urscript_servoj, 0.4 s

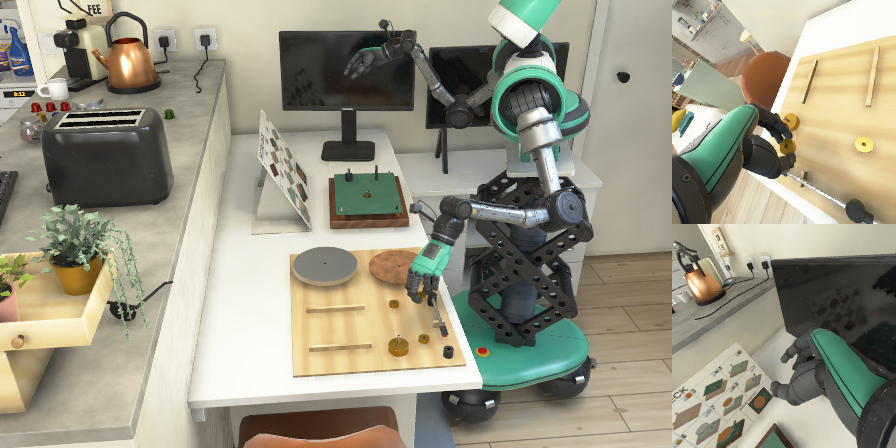R joints 42 16 -8 117 7 -91 79, 604 -199 382, 59 50 -64, 65 -76 1, 20, tips 14 23 124, 15 71 126, 7 44 74, -10 40 66, -22 39 59. L joints -21 30 53 108 24 -76 27, 268 659 112, 0 0 -100, -49 -87 0, 20, tips 15 -30 124, 24 -64 125, 7 -65 124, -10 -43 56, -22 -42 51. Torso joints 265. Base. Camera 184 1952 1034, 19 -85 -49, -98 -21 -2
servoj([0.7245, 0.2712, -0.1403, 2.0334, 0.1256, -1.5876, 1.3831]) # right
rq_move(203) # right
set_thumb([0.014, 0.023, 0.124]) # right
set_index([0.015, 0.071, 0.126]) # right
set_middle([0.007, 0.044, 0.074]) # right
set_ring([-0.010, 0.040, 0.066]) # right
set_little([-0.022, 0.039, 0.059]) # right
servoj([-0.3585, 0.5199, 0.9331, 1.8831, 0.4208, -1.3284, 0.4765]) # left
rq_move(203) # left
set_thumb([0.015, -0.030, 0.124]) # left
set_index([0.024, -0.064, 0.125]) # left
set_middle([0.007, -0.065, 0.124]) # left
set_ring([-0.010, -0.043, 0.056]) # left
set_little([-0.022, -0.042, 0.051]) # left
set_torso([0.265])
set_base([0.000, 0.000, 0.0000])

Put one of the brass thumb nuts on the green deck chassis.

rq_move(202) # right
set_thumb([0.015, 0.023, 0.124]) # right
set_index([0.015, 0.070, 0.126]) # right
set_ring([-0.010, 0.040, 0.065]) # right
set_little([-0.021, 0.039, 0.059]) # right
servoj([-0.3295, 0.5048, 0.8259, 1.9846, 0.3638, -1.3815, 0.5424]) # left
rq_move(243) # left
set_thumb([0.016, -0.039, 0.121]) # left
set_index([0.023, -0.058, 0.123]) # left
set_middle([0.006, -0.061, 0.123]) # left
set_ring([-0.010, -0.043, 0.055]) # left
set_little([-0.021, -0.041, 0.051]) # left
